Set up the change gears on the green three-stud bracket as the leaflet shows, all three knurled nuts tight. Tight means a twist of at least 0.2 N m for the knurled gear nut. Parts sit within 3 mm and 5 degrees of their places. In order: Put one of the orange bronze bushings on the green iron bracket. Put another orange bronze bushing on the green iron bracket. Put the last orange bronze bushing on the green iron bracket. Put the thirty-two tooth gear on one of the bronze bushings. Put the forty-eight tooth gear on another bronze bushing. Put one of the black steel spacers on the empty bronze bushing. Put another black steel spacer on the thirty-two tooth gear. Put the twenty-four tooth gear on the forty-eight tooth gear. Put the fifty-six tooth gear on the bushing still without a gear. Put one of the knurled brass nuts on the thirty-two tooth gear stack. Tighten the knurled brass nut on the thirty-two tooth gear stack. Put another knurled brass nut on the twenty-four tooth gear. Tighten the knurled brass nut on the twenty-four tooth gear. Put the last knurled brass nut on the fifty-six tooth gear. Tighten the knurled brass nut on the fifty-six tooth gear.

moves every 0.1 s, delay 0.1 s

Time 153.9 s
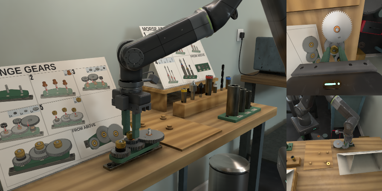C514 R492578450500600500565501424027e570470443

R502499501500554500500
R502499501500554501500
R502499500500554500500
R502499500499554500500
R502499500499555500500
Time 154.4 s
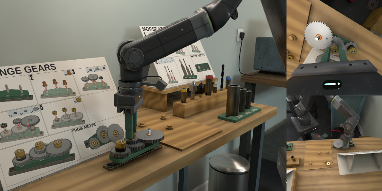C514 R492578450500600500467500405027e571470443

R501500501500555500500
R501500501500554500500
R501500500499554500500
R501500500500554500500
R501500500500554500500
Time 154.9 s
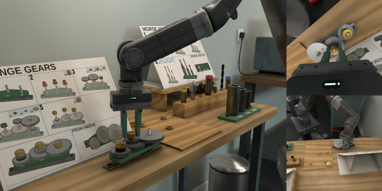C514 R492578450500600500402500481027e570470443

R501500500500555501500
R501500500500555501500
R501499500500554500500
R501499500500554500500
R501499500500551501510
